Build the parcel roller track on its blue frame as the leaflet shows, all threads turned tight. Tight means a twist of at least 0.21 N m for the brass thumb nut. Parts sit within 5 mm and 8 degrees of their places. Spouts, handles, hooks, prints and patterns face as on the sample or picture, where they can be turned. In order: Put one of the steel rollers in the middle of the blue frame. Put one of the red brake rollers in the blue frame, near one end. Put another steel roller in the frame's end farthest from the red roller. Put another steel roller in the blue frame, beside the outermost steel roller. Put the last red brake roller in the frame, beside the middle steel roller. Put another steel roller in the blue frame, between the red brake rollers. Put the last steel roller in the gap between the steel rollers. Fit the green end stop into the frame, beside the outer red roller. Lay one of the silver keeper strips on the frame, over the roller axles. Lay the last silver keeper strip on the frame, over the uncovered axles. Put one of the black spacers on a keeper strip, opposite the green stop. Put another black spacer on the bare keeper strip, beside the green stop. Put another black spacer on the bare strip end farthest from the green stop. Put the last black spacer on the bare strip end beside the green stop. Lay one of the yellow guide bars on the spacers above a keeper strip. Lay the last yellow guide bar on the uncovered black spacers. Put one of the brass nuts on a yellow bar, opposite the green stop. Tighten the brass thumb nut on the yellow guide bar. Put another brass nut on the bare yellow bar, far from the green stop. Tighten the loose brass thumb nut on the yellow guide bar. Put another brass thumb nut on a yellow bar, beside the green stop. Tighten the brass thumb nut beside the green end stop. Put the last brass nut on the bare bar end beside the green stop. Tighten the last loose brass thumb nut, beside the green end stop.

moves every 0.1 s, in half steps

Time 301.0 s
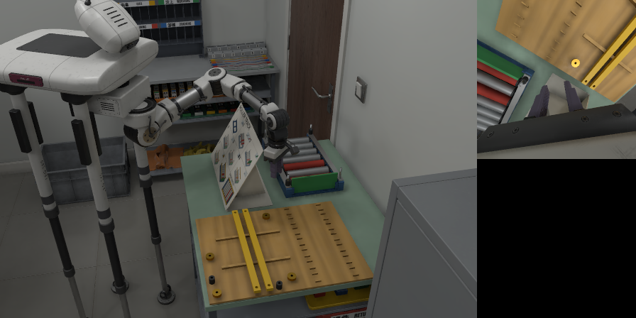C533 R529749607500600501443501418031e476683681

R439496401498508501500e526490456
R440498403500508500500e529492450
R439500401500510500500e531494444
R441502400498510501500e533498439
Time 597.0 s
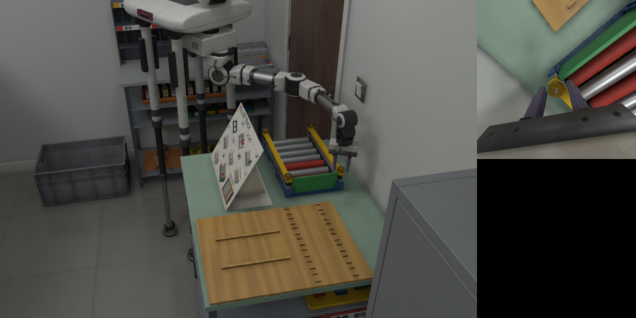C533 R599769644500600500402500521040e559708726

R499500502500398500500
R500500500500390500500e501496498
R501500498502390501500
R501500498502390501500
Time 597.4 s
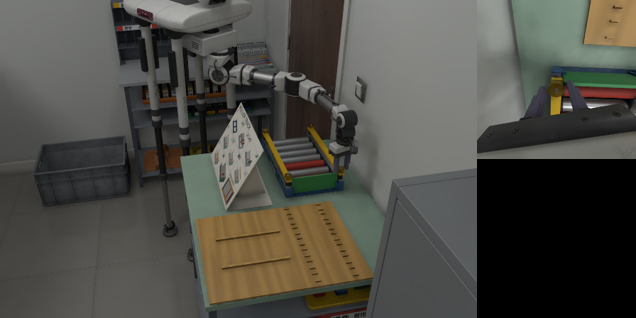C533 R599768644500600501415501447040e559708726

R500500500500390500500e501498503
R502500501500390500500
R501498503500390500500
R500500500500390500500e500496504
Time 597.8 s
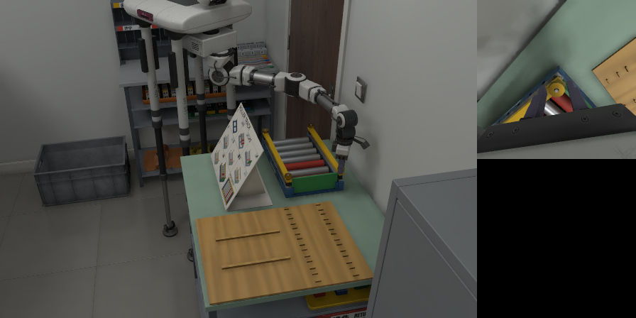C533 R599768644500600500468501405040e559708726

R500502500500390500500
R500500500500390500500
R500500500500390500500
R502500501500390500500e501496503
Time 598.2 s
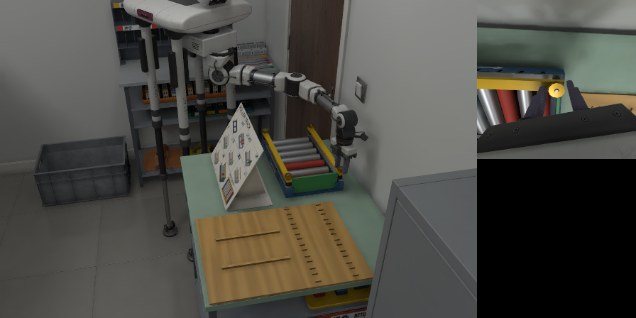C533 R600769644501600501553500415040e559708726

R499500502500390500500
R499498502500392500500
R498500499500420500500
R500502500500462500500
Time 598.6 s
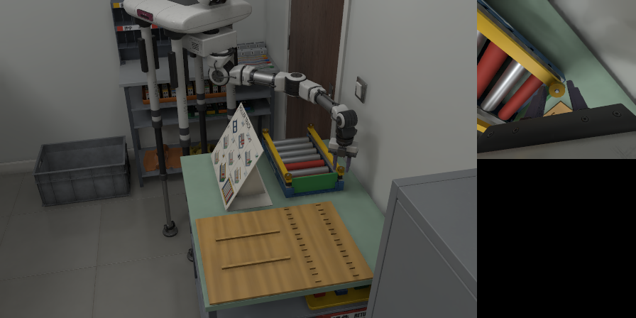C533 R599769644501600501593500464040e560708726

R500500500
R500500500500500500477
hold
R500500500
hold
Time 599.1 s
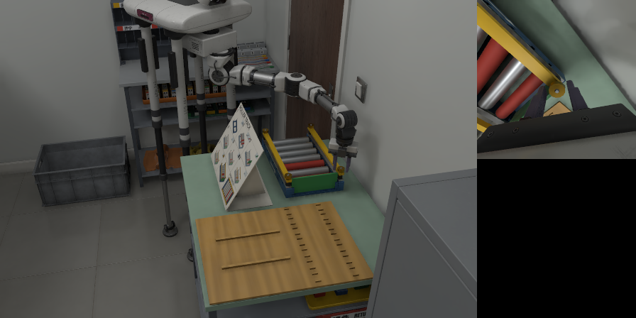C533 R599769644501600501594500465040e560708726

hold
hold
R500500500500502500490
R498500499500528500490
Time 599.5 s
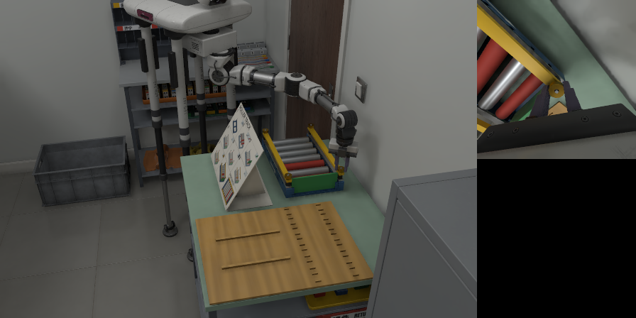C533 R600769644501600501594499465027e560708726

R498500499500566500500e500496500
R498500499500592500500
R498500499500600500500
R497500501500600500500e502500501
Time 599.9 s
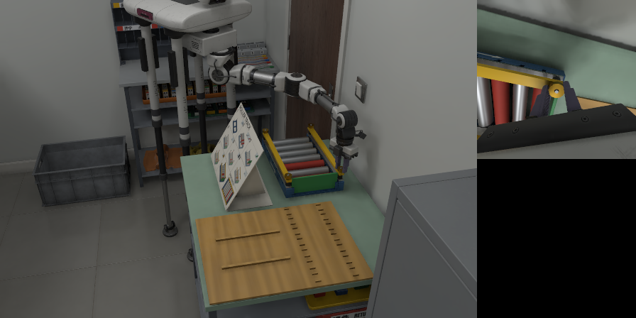C533 R600769644501600500553500415027e560708726

R497500501500600500500
R497500501500600500500
R497500501500600500500e501498503
R497500501500600500500
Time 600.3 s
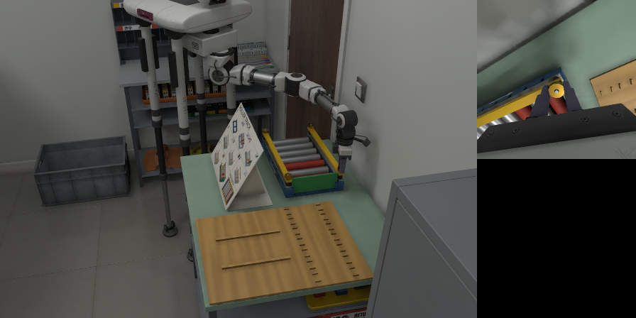C533 R600769644501600500494500400027e560708726

R497500501500600500500
R497500501500600500500e501498503
R497500501500600500500
R496500502500594500500
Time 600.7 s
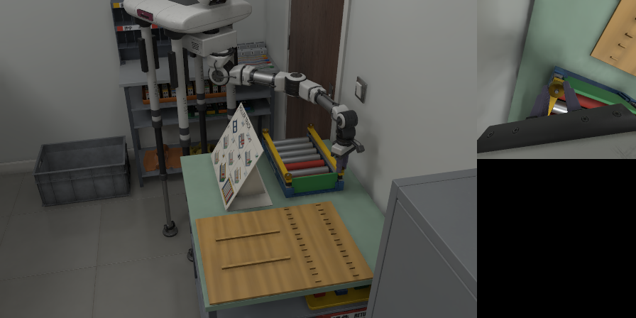C533 R600769644501600500424501435027e559708726

R496500502500588500500
R496500502500578500500
R496500502502568501500e499494497
R498500503502558501500
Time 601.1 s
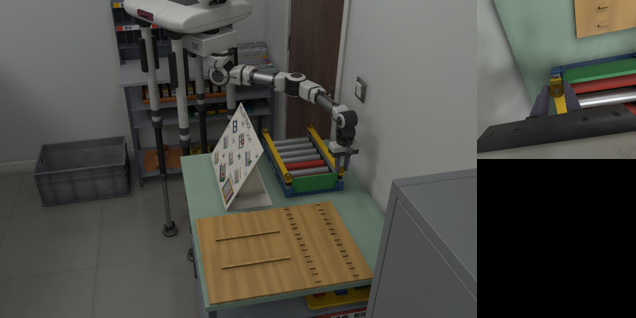C533 R600769644500600500402500482027e559708726

R498500503500550500500
R498500503500542500500
R498500503502536501500
R498500503502534501500
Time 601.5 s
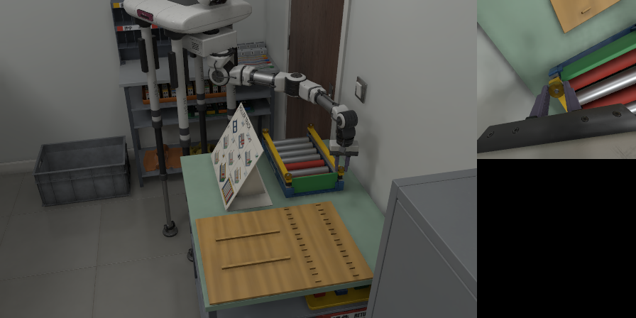C533 R599769644500600500401500511027e560708726

R498500503502534501500
R498500503500526500500
hold
hold
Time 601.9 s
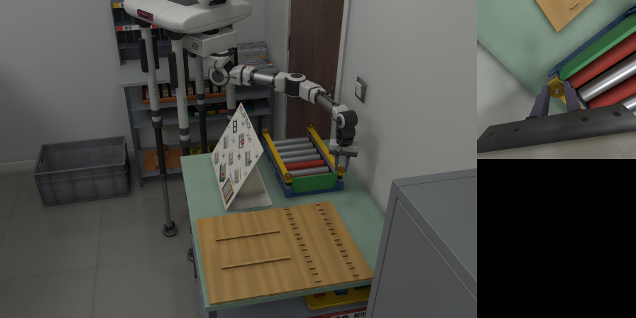C533 R599769644500600500403500525027e560709726

R500500500500500500500
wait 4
R500498500500500500513
hold
hold
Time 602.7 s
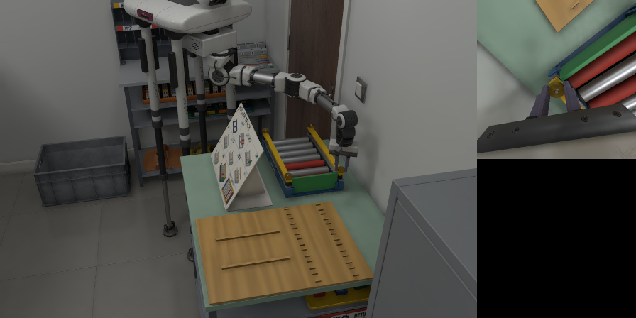C533 R599769644500600500403500525028e560709726

hold
hold
hold
R499502502502478501500
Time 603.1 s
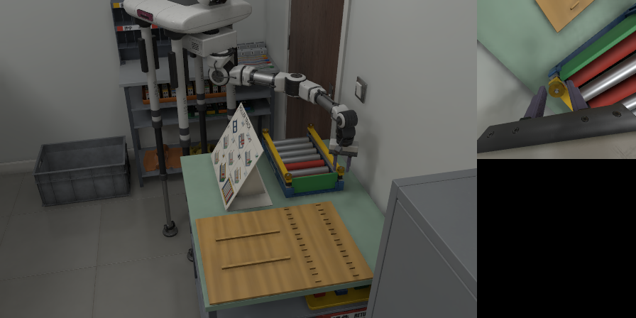C533 R599769644500600500403500524040e560709726

R499502502502436501500
R499502502502402501500
R500500500500390500500e501500503
R502500501500390500500
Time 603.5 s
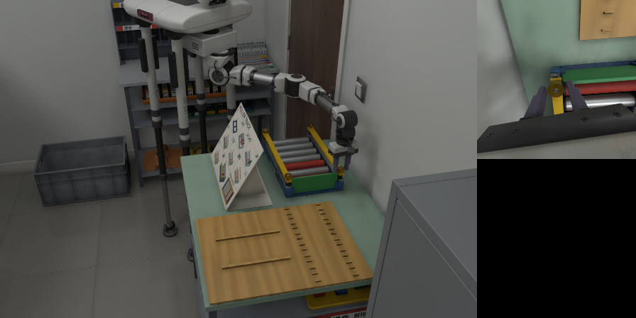C533 R599769644500600500409500458040e559709726

R502500501500390500500e502492501
R500502500500390500500
R500500500500390500500
R500498500500414500500
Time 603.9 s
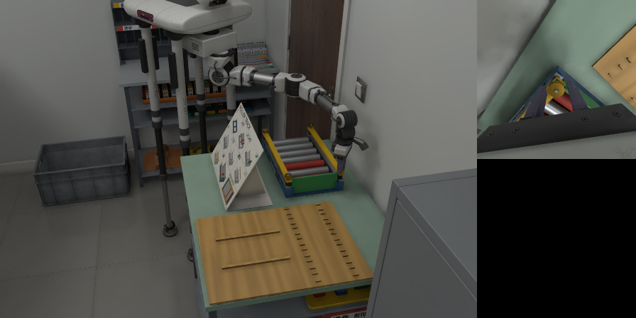C533 R599769644501600500464500407040e560709726

R500500500502456501500
hold
R500500500500498500500
R500500500498500499477
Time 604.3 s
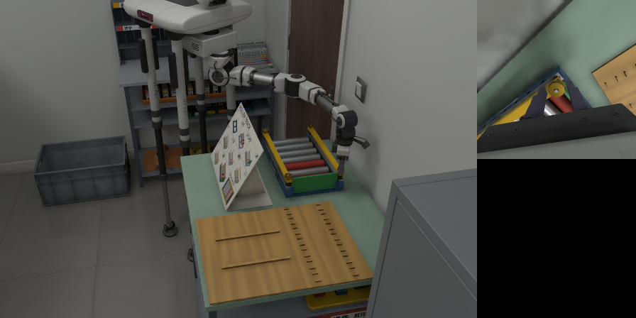C533 R599769644500600500475501403040e559709725

hold
R500500500
hold
hold
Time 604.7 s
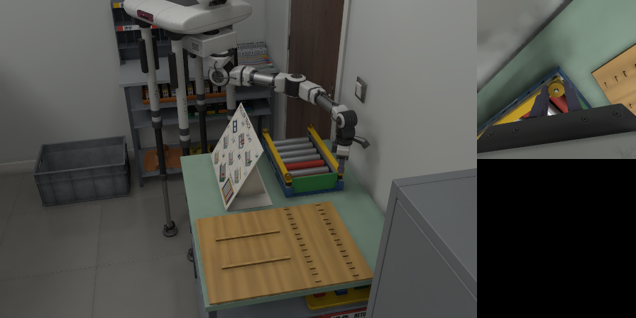C533 R599769644501600500475500403027e560709726

hold
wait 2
R500500500500508500490
R500500500500520500500
R500500500500530500500
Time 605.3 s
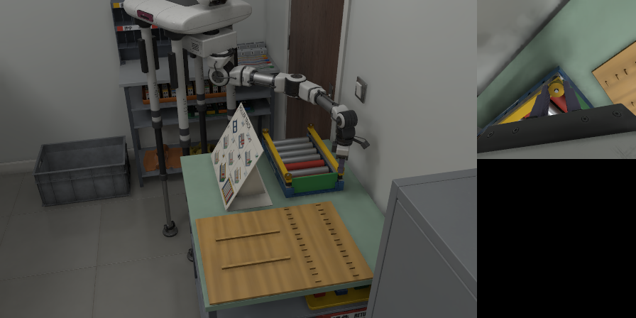C533 R599769644501600500470500405027e560710726

R500500500500536500500
R500500500500532500500e500494500
R500500500500524500500
R500500500500490500500
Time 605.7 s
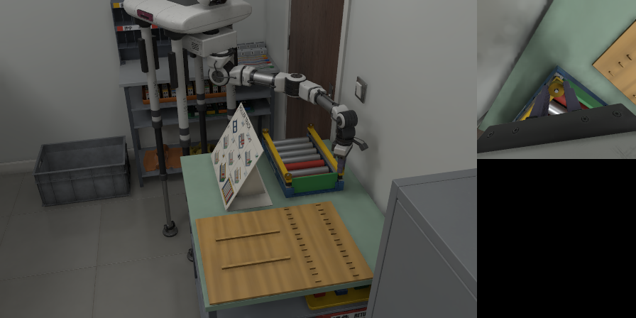C533 R599769644500600500452500412027e560709726

hold
hold
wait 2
R500500500500498500515
hold
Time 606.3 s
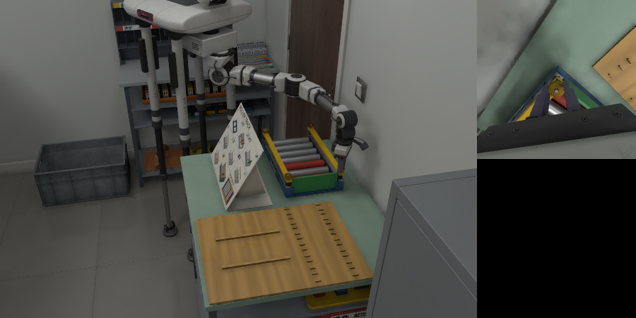C533 R599769644501600500457500410027e560709726

hold
hold
hold
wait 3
R500486500
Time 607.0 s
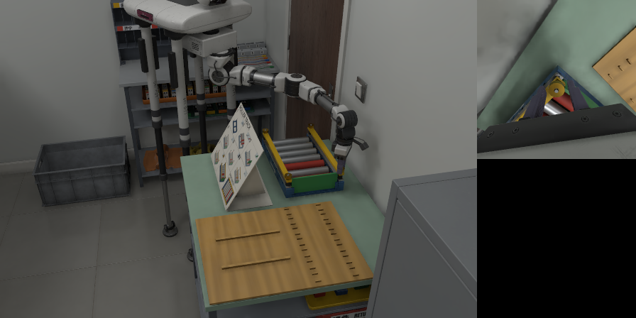C533 R599769644501600500458500409042e560709726

R500468500
R497440501
R493416500
R481400500
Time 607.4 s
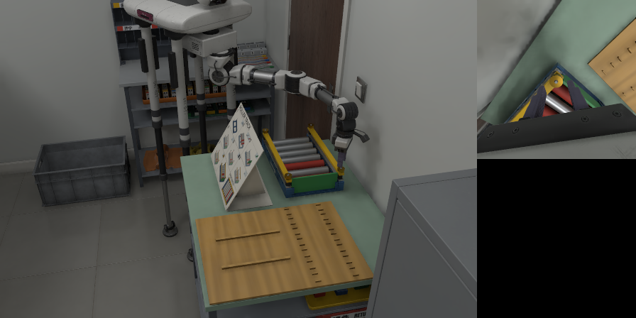C533 R599760644501600500458500409042e560704726

R467398500
R445414501
R429436500e505466522
R433464501e504474524
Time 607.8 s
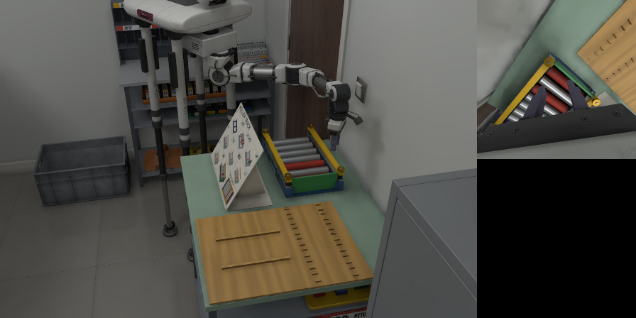C533 R589740644501600500458500409042e560696730

R450482501e504488517
R471496501
hold
hold
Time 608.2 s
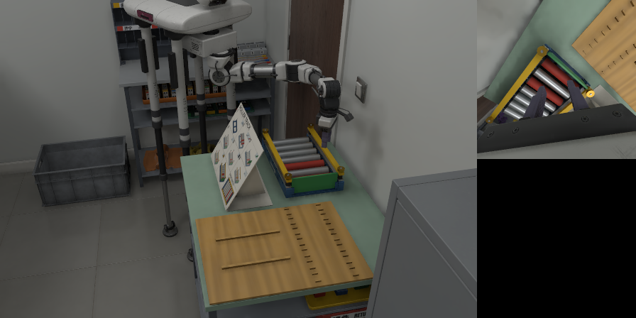C533 R582738644501600500458500409042e561694732

hold
hold
hold
hold
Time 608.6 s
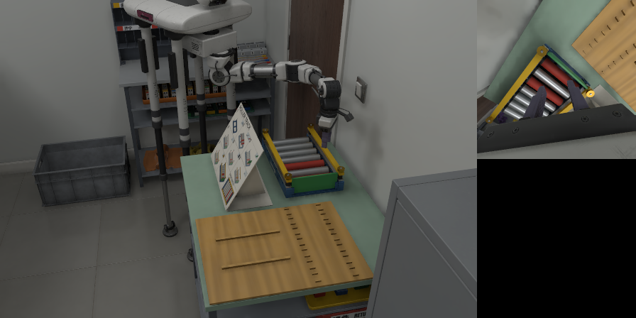C533 R582738644500600500458500409042e561695732

hold
hold
hold
hold
